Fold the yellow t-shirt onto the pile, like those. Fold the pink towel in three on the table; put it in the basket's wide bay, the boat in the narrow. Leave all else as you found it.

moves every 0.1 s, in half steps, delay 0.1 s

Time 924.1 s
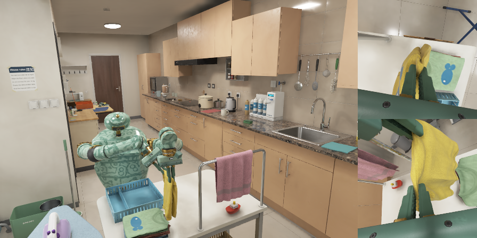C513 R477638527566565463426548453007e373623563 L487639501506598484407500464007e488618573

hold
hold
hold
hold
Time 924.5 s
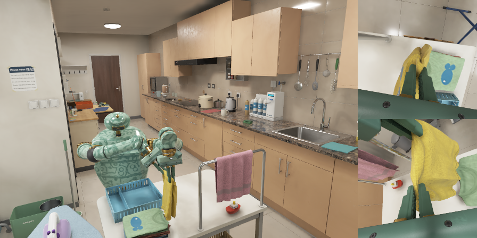C513 R477638527567565463426549453007e372623562 L487638501506598484407500464007e488618573

hold
hold
hold
hold
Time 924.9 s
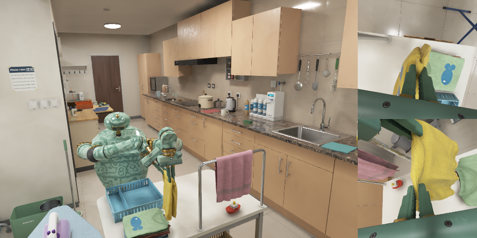C513 R477638527567565463426549453007e372623562 L487638501506598484407500464007e488618573

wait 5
L501498503
R499498502497496501500 L507498504499494497500
R501500503492492504500 L514500509500488494500
R501500503490488505500 L521502513501482492500
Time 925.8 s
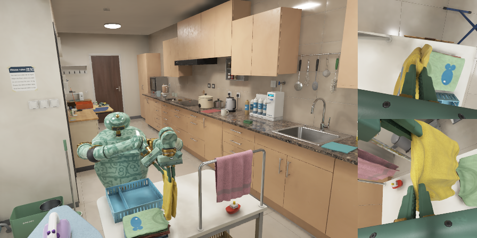C513 R477638527567565463427548452007e372623562 L487638501507598484407501463007e489618574

R499502502487486506500 L524502517501478492500
R499504502487484506500 L526506517503476491500
R499506502485480507500 L526508517504474489500
R499508502483478507500 L524510517503470486500
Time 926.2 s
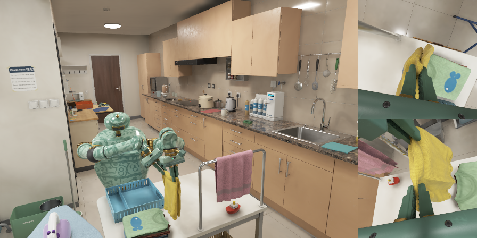C513 R477639527567565464430540441007e372623562 L492639504516598487414507449007e491618576

R501508503483478507500 L522512516503468486500
R501510504485482506500 L513514511502474488500
R501512504490488505500 L507516504503482491500
R499514502495494502500 L504520501502490494500
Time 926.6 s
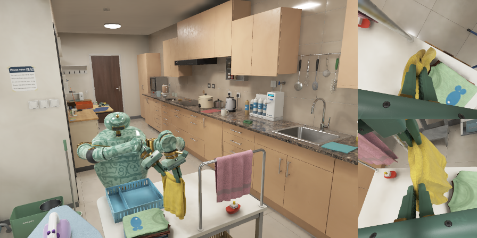C513 R478641527569564467438529427007e371625561 L497642507527596493428515432007e493617577

R499516502500496500500 L501524503501496496500
R501516503 L503526503
R499516502501500498500 L502524501503500499500
R499516504 L502524501
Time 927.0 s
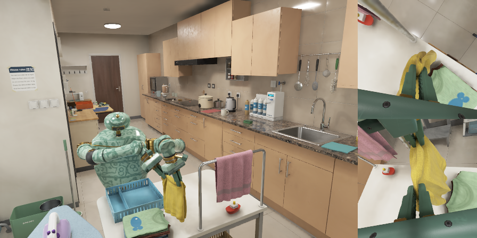C513 R478645527570565469441527424007e371627561 L497647507530595495432518429007e494619577

R499516502503500499500 L500524500501500498500
R499512502 L501520503
R499508504 L501516503501502498500
R499504504 L500508500
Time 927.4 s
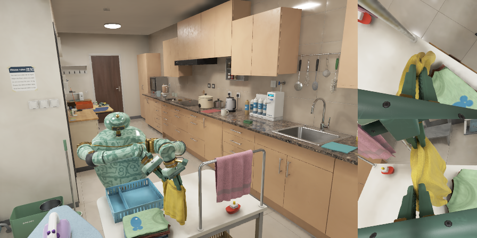C513 R478648527570564469441528425007e371629560 L497652507531595497432519429007e495622576

hold
hold
hold
hold
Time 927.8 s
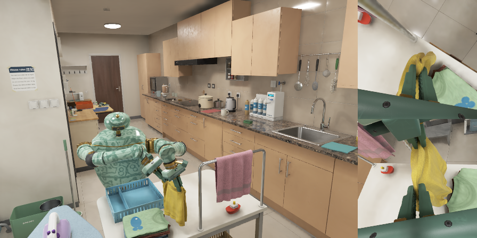C513 R478649527570564469441528425007e371630560 L497654507531595497432520430007e495623576

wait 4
R497500501 L499502502
R497506501 L499508502
R500510500 L499512502
R500512500 L499514502
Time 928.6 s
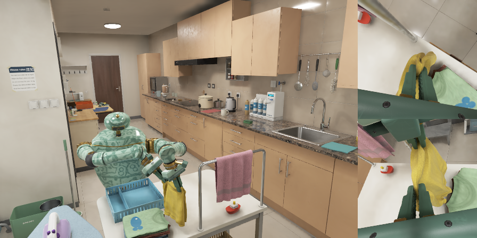C513 R478650527570565469441528425007e371630560 L497655507531595497432520430007e495623576

R499514502 L501516503
R497516501502500501500 L501516503
R499516502 L499516502
R499514502 L497516501
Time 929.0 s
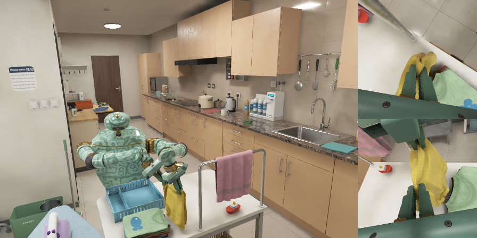C513 R478654527570565470441529425007e370632560 L497658508531595497432520430007e497626577

R497514501503502499500 L496514501500502500500
R494512500503506499500 L494510500500506500500
R488512498502508501500 L486508493499508502500
R483510494504510501500 L479508488499510502500
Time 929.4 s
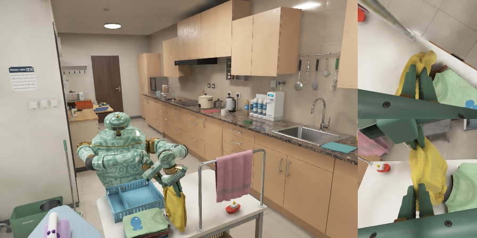C513 R478657527569565469439530426007e370634559 L497661508531595496430520431007e497628577

R478508490504510499500 L470508483501512503500
R474508489504510499500 L464506481501512503500
R472510490504510501500 L460506480499512502500
R470510490504510501500 L460506480499512504500
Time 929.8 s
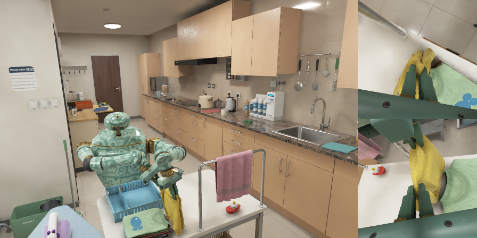C513 R474660525567566466434532432007e367635557 L491663504528596495424519437007e494629574

R472510490504510501500 L464506481499512504500
R474510489504510501500 L467508485499510504500
R475510492504508501500 L469508485499510504500
R475508492504508501500 L469506485499510504500
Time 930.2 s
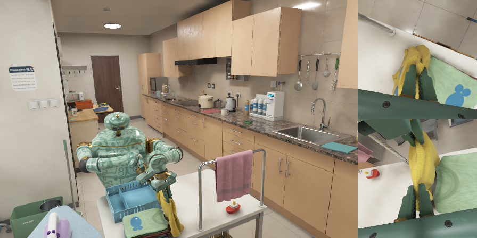C513 R468662522564568463429533438007e362636555 L483665500525597492419516444007e489631571

R477508494504508501500 L468506487499510504500
R477510494502508501500 L470506490499508504500
R477510494502506501500 L472506490499508504500
R479506493502506501500 L474504491501508504500
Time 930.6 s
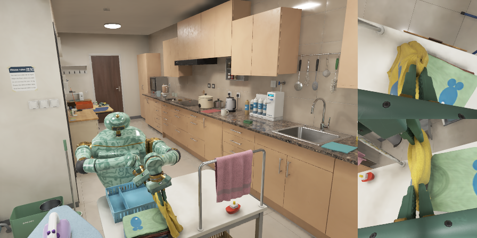C513 R463665521561569461425534443007e358637553 L476667497521597490415513449007e485632569

R481506494502506501500 L477504492501508503500
R482506496501504503500 L479504493499506502500
R484504497501504503500 L481504494497506501500
R488502498502504501500 L485502495499504502500
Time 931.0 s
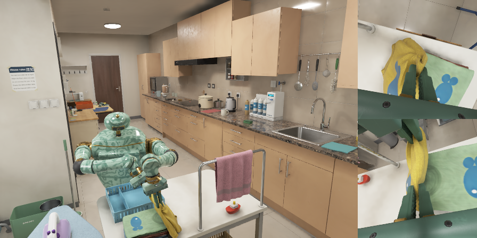C513 R459667519559570460423535446007e355637552 L471668495518598490412512454007e482633567

L491500497499502502500
R496500501
hold
R499498502
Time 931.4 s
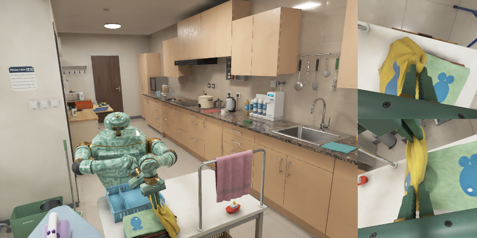C513 R457667518558571460422535448007e354637552 L469669494517598489411510455007e481633567

hold
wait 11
R496500501 L495500502500502500500
R489502501502502501500 L489504501501502503500
R485506501 L484506499501504503500
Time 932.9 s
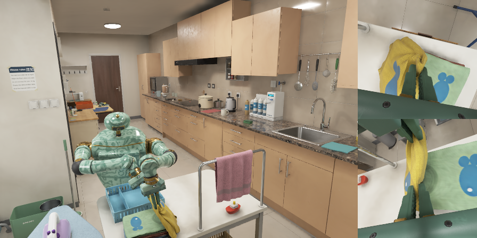C513 R457667518558571460422535448007e354637552 L469669494517598489411510455007e481633567

R482508502501502503500 L481506500501504503500
R480508502503502503500 L479506499503504503500
R479508499504504501500 L477508499502504505500
R477512499504504501500 L473510497502504505500
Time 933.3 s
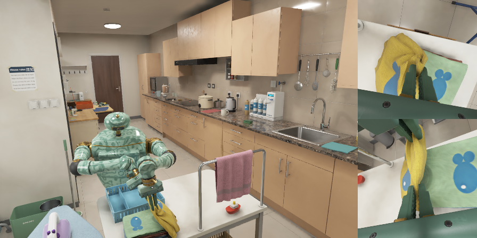C513 R453669518557572460421535450007e351638551 L465671494515598490410509457007e478634566

R475514498503502503500 L472512497502504505500
R473514497503502503500 L472514495502504505500
R474514495503504503500 L470514494502506505500
R475514493503504503500 L471514492501504504500
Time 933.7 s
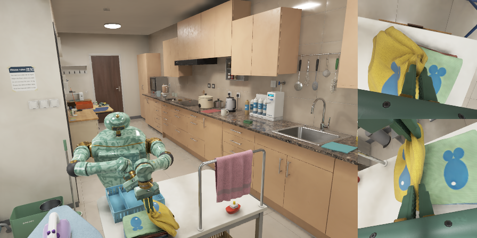C513 R448672518555574461419535452007e347639550 L459673493511599492409507460007e474635564

R475514493504502501500 L471514492501504504500
R475516493504502501500 L474516491501502504500
R475516493503502503500 L474516491499502504500
R477514494 L475514492499502504500
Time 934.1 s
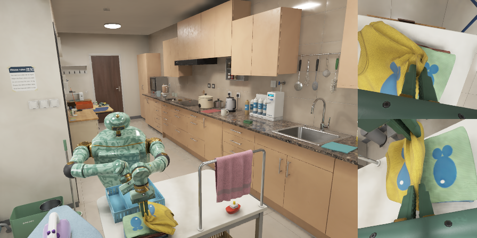C513 R443676516553576462418535455007e343641549 L453677491507600494408504462007e469636563

R479514493504500501500 L479512493499502504500
R481512494504502501500 L481512494501502504500
R483512494 L481512494
R487510495 L485508495499502502500
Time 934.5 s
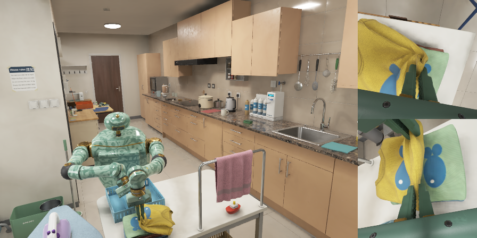C513 R439679514552577463417535456007e339642549 L449680489504600494407501463007e464637562

R489506496502500501500 L489506496
R494502498 L494504498499502502500
hold
hold
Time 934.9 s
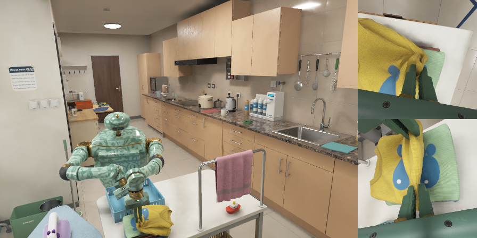C513 R436681513551578464417535457007e337643548 L446682488503600494407500464007e461638561

hold
R494500500498498499500 L496498501499498497500
R487502500 L491500501499496497500
R482504498499496497500 L487502500499496496500
R480506497499492496500 L487504500498494495500
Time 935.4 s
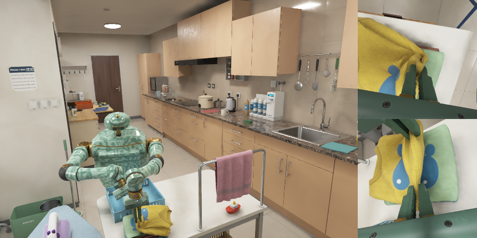C513 R435681513552577464417535456007e336644548 L445682488504600493407501463007e461638561

R478508497499490496500 L485504499498492493500
R480508497499492496500 L485506499498492493500
R481508494499492496500 L484506497499492491500
R483508494501492496500 L487508495497494490500
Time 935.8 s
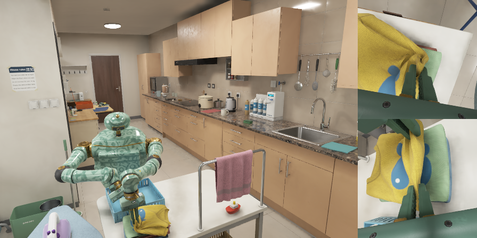C513 R431683512556575466421537451007e330647548 L442684488509599492410505457007e457638561

R484508492501494496500 L487508495497496490500
R487508494501498496500 L489510496498498493500
R489508494501498496500 L491508495498498493500
R491506495501498496500 L493506496498498493500
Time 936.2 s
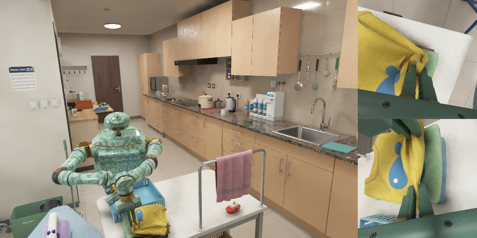C513 R427685510560574469425539448007e325650549 L440686486516598491412510454007e451638560

R493506496 L496506494
R497506497501498498500 L495506496499500496500
hold
R498500499
